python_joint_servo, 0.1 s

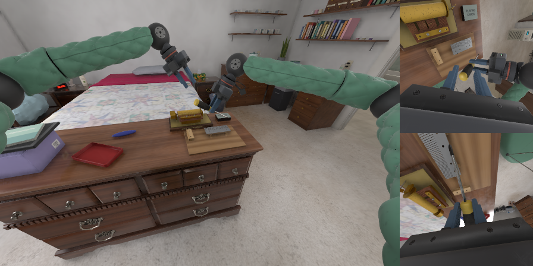R joints 101 49 -89 109 114 -74 -34, 722 -123 183, -1 45 -89, -100 -5 -1, 26. L joints 104 32 -85 92 123 -75 41, 782 -24 288, -9 -55 -83, -31 -78 55, 36. Torso joints 449. Base. Head -6 35. Camera 144 -9 461, 81 -8 -58, -10 -100 0
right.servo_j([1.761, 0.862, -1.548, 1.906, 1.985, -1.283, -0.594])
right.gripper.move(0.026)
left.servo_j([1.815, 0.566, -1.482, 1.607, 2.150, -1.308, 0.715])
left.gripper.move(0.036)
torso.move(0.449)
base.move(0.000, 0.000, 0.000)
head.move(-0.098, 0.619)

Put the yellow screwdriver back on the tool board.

right.servo_j([1.794, 0.844, -1.598, 1.949, 1.915, -1.364, -0.544])
right.gripper.move(0.000)
left.servo_j([1.815, 0.531, -1.503, 1.561, 2.134, -1.382, 0.562])
